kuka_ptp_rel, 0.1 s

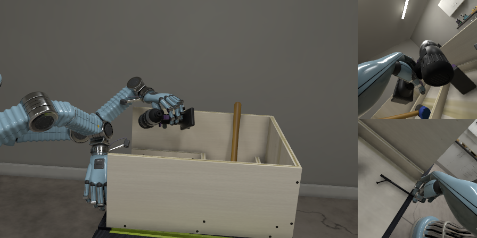R joints 142 11 -121 70 122 -89 155, 578 55 34, 6 24 -97, 10 -97 -23, 2, tips 16 80 126, 25 98 128, 6 98 127, -11 92 122, -27 95 106. L joints 87 45 30 49 69 -90 -58, 767 291 261, 40 -31 -86, -53 69 -49, 50, tips 16 -49 128, 24 -112 128, 6 -120 129, -12 -125 123, -27 -120 107. Torso joints 172. Camera 844 -1380 766, -2 96 -28, 100 4 6

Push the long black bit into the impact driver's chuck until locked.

R: PTP_REL {A1 0.10, A2 0.11, A3 0.05, A4 -0.05, A5 0.01, A6 -0.14, A7 -0.14}
R: GRIP(0.0)
L: GRIP(35.1)
